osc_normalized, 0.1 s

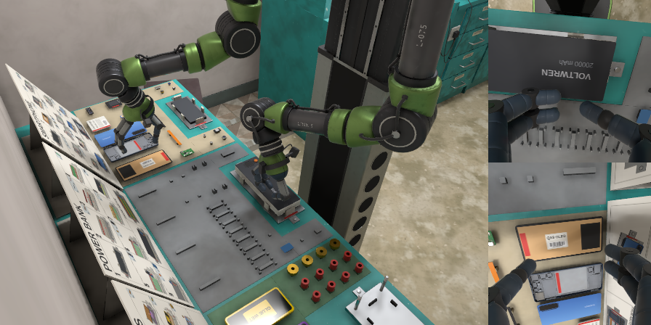R 415 -329 893, 15 0 -99, 99 1 15, 84, tips 0 -51 146, 12 51 146, -12 51 147. L 193 28 861, -1 -3 -100, 1 100 -3, 20, tips 0 20 129, 12 -18 130, -12 -18 130. Base. Camera 695 623 1670, -42 -61 -67, -83 56 2

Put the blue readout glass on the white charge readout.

[0.000, 0.000, 0.000, 0.000, 0.000, 0.000, -0.34, 0.000, 0.000, 0.000, 0.000, 0.000, 0.000, 0.000, 0.000, 0.000, 0.051, 0.147, 0.000, 0.006, -0.001, 0.001, 0.67, 0.000, 0.000, 0.000, 0.000, 0.000, 0.000, 0.000, 0.000, 0.000, 0.000, 0.000, 0.000]
